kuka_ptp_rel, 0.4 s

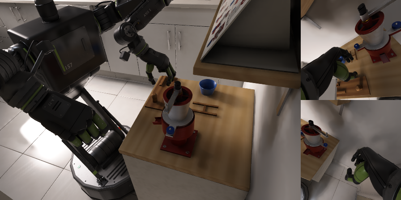R joints 91 58 -59 102 -92 84 -149, 497 -236 322, -5 17 -98, 96 28 0, 14, tips 18 26 107, 17 68 108, 6 43 74, -10 40 66, -21 39 60. L joints 114 33 -107 128 71 -96 121, 418 130 193, 3 2 -100, -88 -47 -3, 42, tips 15 -18 124, 24 -75 125, 6 -75 125, -10 -40 66, -21 -40 60. Torso joints 337. Base. Camera 817 -362 686, -51 53 -68, 78 61 -10

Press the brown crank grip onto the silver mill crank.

R: PTP_REL {A1 0.09, A2 -0.05, A3 0.02, A4 -0.06, A5 0.03, A6 0.09, A7 0.00}
R: GRIP(14.7)
L: PTP_REL {A1 -8.36, A2 -1.34, A3 -6.87, A4 7.67, A5 -3.73, A6 -5.96, A7 24.26}
L: GRIP(41.9)
